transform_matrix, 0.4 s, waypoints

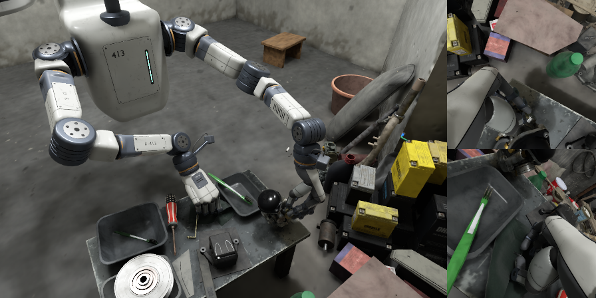R 416 40 227, 0 -1 -100, 99 14 0, 4, tips 18 33 106, 18 61 108, 6 43 73, -10 40 66, -21 39 59. L 608 181 306, -10 -62 -78, -55 -61 56, 3, tips 8 -34 123, 20 -39 121, 4 -65 128, -12 -59 121, -30 -49 109. Camera 901 -217 916, -64 42 -64, 56 83 -2
right matrix: -0.141 0.990 0.004 0.416 0.990 0.141 -0.005 0.040 -0.006 0.004 -1.000 0.227; gripper: 0.004; thumb: 0.018 0.033 0.106; index: 0.018 0.061 0.108; middle: 0.006 0.043 0.073; ring: -0.010 0.040 0.066; little: -0.021 0.039 0.059
left matrix: 0.826 -0.555 -0.097 0.608 -0.486 -0.614 -0.622 0.181 0.286 0.562 -0.777 0.306; gripper: 0.003; thumb: 0.008 -0.034 0.123; index: 0.020 -0.039 0.121; middle: 0.004 -0.065 0.128; ring: -0.012 -0.059 0.121; little: -0.030 -0.049 0.109

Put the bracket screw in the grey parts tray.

right matrix: -0.142 0.990 0.005 0.416 0.990 0.142 -0.005 0.040 -0.005 0.004 -1.000 0.217; gripper: 0.005; thumb: 0.018 0.032 0.106; index: 0.018 0.062 0.108; middle: 0.006 0.043 0.074; ring: -0.010 0.041 0.066; little: -0.021 0.039 0.060
left matrix: 0.828 -0.551 -0.102 0.608 -0.485 -0.613 -0.624 0.181 0.281 0.566 -0.775 0.310; gripper: 0.000; thumb: 0.027 -0.061 0.112; index: 0.019 -0.033 0.118; middle: 0.005 -0.044 0.118; ring: -0.012 -0.054 0.120; little: -0.033 -0.050 0.110
